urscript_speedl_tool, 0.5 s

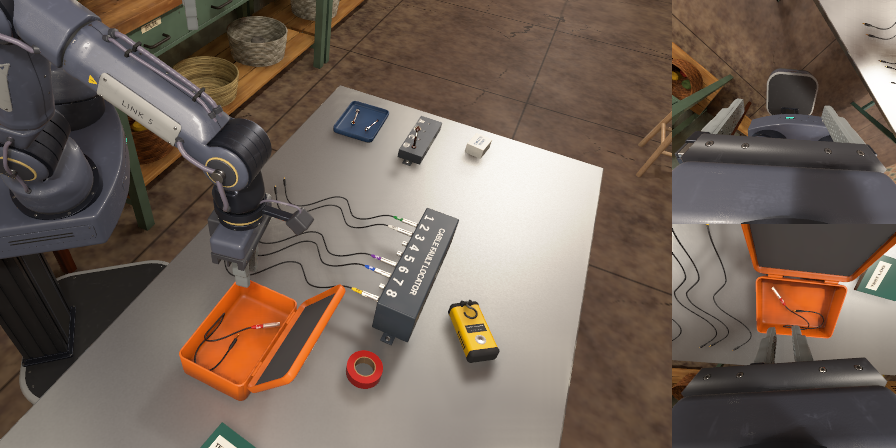R -92 613 492, 0 100 0, -26 0 -97, 21. L -275 474 1073, 0 100 0, 28 0 -96, 110. Camera 1627, 5 71 70, 100 -7 0

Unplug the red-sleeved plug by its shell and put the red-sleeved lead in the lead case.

halt
